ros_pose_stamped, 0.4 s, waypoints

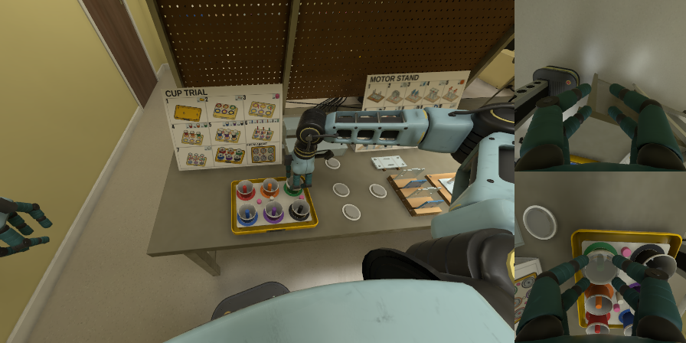R 411 -253 79, 0 0 -100, -99 17 0, 31, tips 19 -23 131, 19 24 131, -19 25 131, -19 -23 131. L 409 420 161, 0 0 -100, 98 17 0, 24, tips 19 20 131, 19 -20 131, -19 -20 131, -19 20 131. Base. Head -18 52. Camera 124 -22 569, 58 -19 -79, -31 -95 0
right_pose: {position: {x: 0.4110, y: -0.2533, z: 0.0786}, orientation: {x: -0.644, y: 0.765, z: 0.001, w: 0.002}}
right_gripper: {position: 0.0306}
right_thumb: {thumb_x: 0.0191, thumb_y: -0.0228, thumb_z: 0.1307}
right_index: {index_x: 0.0186, index_y: 0.0240, index_z: 0.1307}
right_middle: {middle_x: -0.0186, middle_y: 0.0246, middle_z: 0.1311}
right_ring: {ring_x: -0.0186, ring_y: -0.0233, ring_z: 0.1307}
left_pose: {position: {x: 0.4087, y: 0.4203, z: 0.1610}, orientation: {x: 0.643, y: 0.766, z: 0.001, w: 0.001}}
left_gripper: {position: 0.0237}
left_thumb: {thumb_x: 0.0186, thumb_y: 0.0200, thumb_z: 0.1311}
left_index: {index_x: 0.0186, index_y: -0.0199, index_z: 0.1310}
left_middle: {middle_x: -0.0186, middle_y: -0.0202, middle_z: 0.1312}
left_ring: {ring_x: -0.0186, ring_y: 0.0196, ring_z: 0.1309}
base: {forward: 0.0000, left: 0.0000, turn_left: 0.000}
head: {pan: -0.316, tilt: 0.909}

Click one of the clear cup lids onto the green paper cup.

right_pose: {position: {x: 0.4106, y: -0.2532, z: 0.0686}, orientation: {x: -0.644, y: 0.765, z: 0.002, w: 0.002}}
right_gripper: {position: 0.0156}
right_thumb: {thumb_x: 0.0186, thumb_y: -0.0142, thumb_z: 0.1284}
right_index: {index_x: 0.0186, index_y: 0.0120, index_z: 0.1276}
right_middle: {middle_x: -0.0186, middle_y: 0.0111, middle_z: 0.1273}
right_ring: {ring_x: -0.0186, ring_y: -0.0106, ring_z: 0.1271}
left_pose: {position: {x: 0.4088, y: 0.4203, z: 0.1610}, orientation: {x: 0.643, y: 0.766, z: 0.001, w: 0.001}}
left_middle: {middle_x: -0.0186, middle_y: -0.0199, middle_z: 0.1308}
left_ring: {ring_x: -0.0186, ring_y: 0.0196, ring_z: 0.1306}
base: {forward: -0.0001, left: 0.0000, turn_left: 0.000}
